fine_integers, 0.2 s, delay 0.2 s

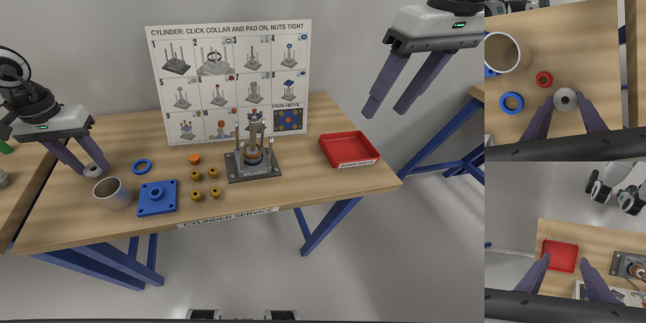R 487 -286 184, 0 0 -100, -19 98 0, 63. L 456 388 24, -1 0 -100, -19 98 0, 48. Base. Head 0 50. Camera 147 1 423, 64 1 -77, 1 -100 0
48682,-28650,18377,3026,-31254,-14,6254,45619,38785,2406,2974,-31205,25,4797,0,0,0,85,8780

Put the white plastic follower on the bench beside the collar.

48664,-28659,18346,3026,-31250,-6,6254,45629,39027,1288,3013,-31218,-9,3798,-6,2,4,79,8778
